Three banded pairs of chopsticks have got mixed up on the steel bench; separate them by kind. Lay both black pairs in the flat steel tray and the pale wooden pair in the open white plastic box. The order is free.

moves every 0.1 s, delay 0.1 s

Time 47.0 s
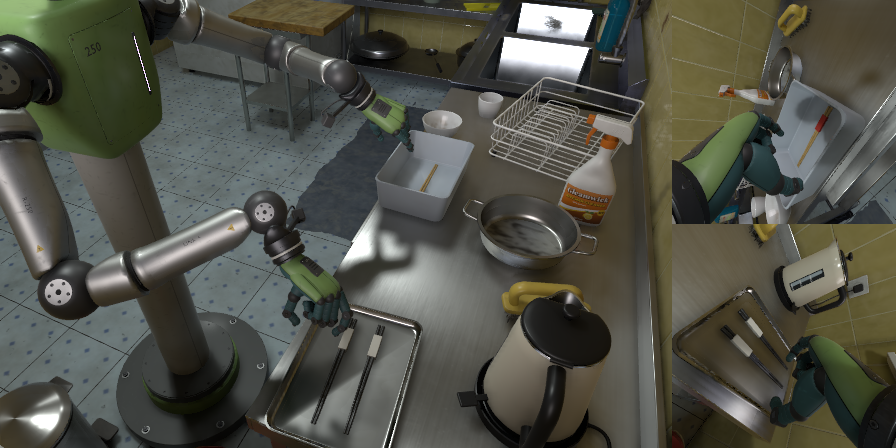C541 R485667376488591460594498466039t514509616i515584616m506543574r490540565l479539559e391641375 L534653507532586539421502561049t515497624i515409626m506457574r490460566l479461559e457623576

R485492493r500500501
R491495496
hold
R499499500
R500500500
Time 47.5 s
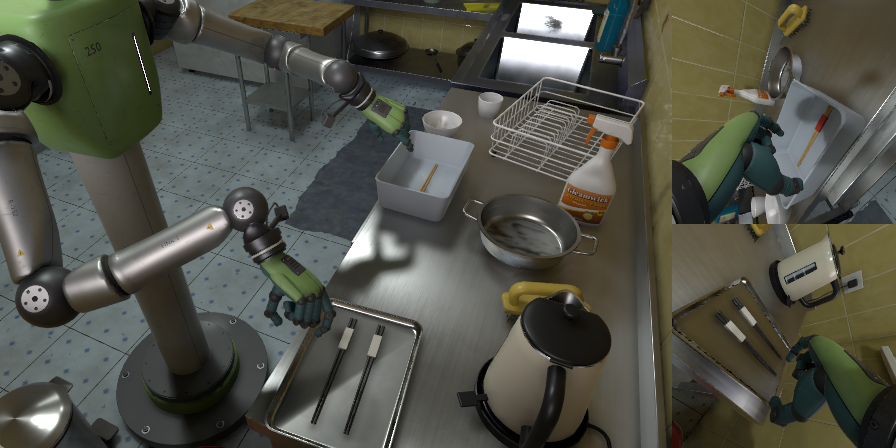C541 R480664373487591460594498466039t515510616i515584616m506543574r490540566l479539560e385640370 L534653507532586539421502561049t515497624i515409626m506457574r490460566l479461559e457623576

hold
hold
hold
hold
hold
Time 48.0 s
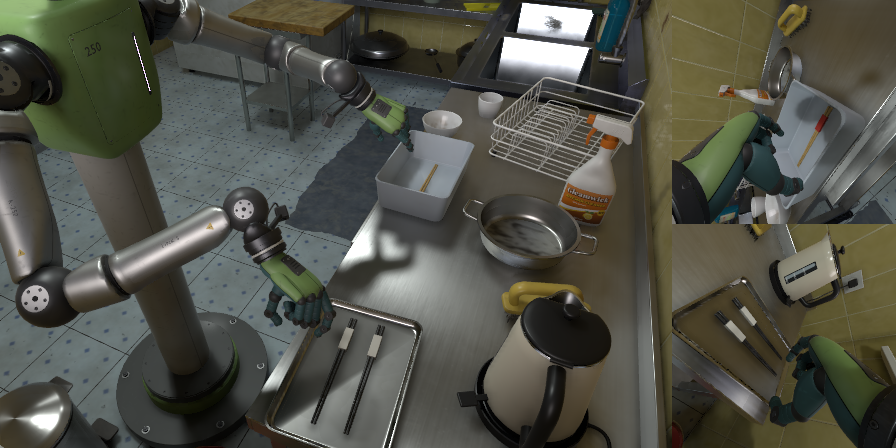C541 R480664373487591460594498466039t515510616i515584616m506543574r490540566l479539560e385640370 L534653507532586539421502561049t515497624i515409626m506457574r490460566l479461559e457623576

hold
hold
hold
hold
hold
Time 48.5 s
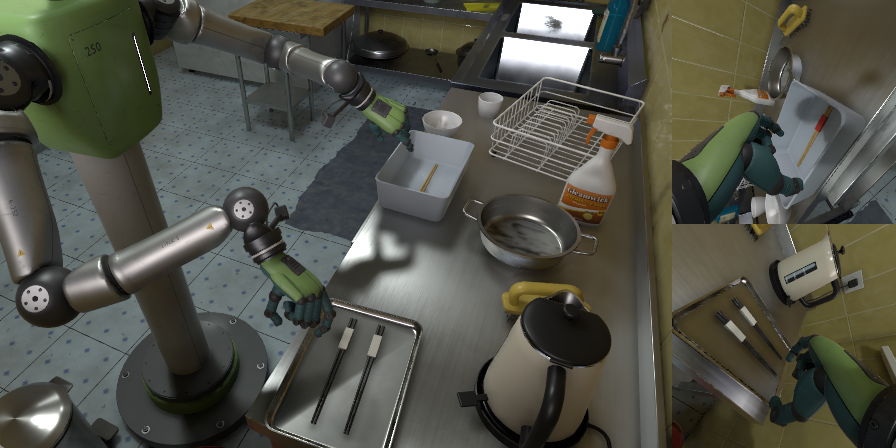C541 R480664373487591460594498466039t515510616i515584616m506543574r490540566l479539560e385640370 L534653507532586539421502561049t515497624i515409626m506457574r490460566l479461559e457623576

done
